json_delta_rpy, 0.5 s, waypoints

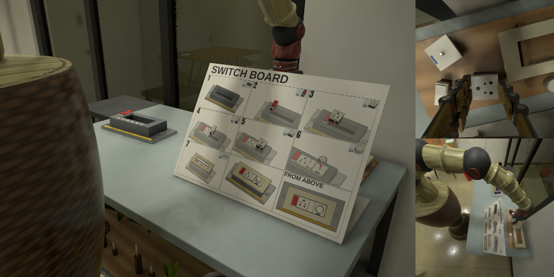R 714 -279 63, 0 0 -100, -44 -90 0, 45. Base. Camera -180 -470 399, 84 40 -37, 42 -91 0

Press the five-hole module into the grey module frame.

{"arm": {"position": {"x": 13.2, "y": 41.2, "z": 58.1}, "rotation": {"roll": 0.1, "pitch": -0.2, "yaw": -7.1}, "grip": 0.26}, "base": {"forward": 0.0, "left": -0.1, "turn_left": 0.0}}
